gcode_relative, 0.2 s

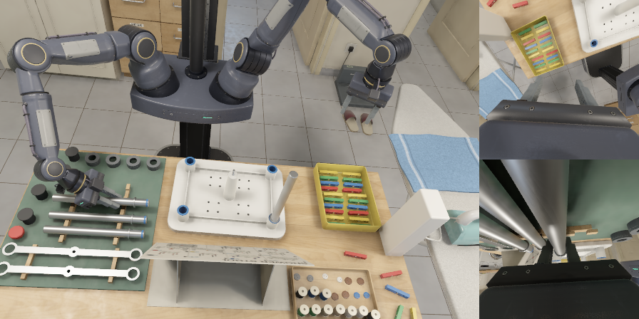R 519 -213 53, 0 70 -71, -100 0 0, 24. L 358 499 382, 0 0 -100, -44 -90 0, 66. Base. Camera 1086 65 1061, -61 10 -79, 0 99 13

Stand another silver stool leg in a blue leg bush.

T1 G91 G1 X-4.5 Y11.0 Z23.2 A-4.5 B-0.7 C7.2 S9.7
